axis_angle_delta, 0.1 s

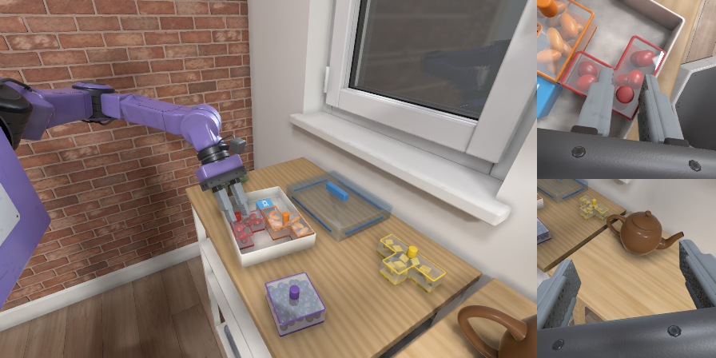R 443 -438 318, 70 61 -37, 72 -60 35, 94. L 447 179 60, 21 -54 -82, -93 -36 0, 27. Base. Camera 365 -286 425, 27 82 -51, 95 -32 -1

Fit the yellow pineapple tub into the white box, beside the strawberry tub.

right position: 0.0 0.0 0.0
left position: 0.8 -0.5 2.9; rotation: 0.00 0.00 1.00 2.0; gripper: 4.2
base: 0.0 0.0 0.0
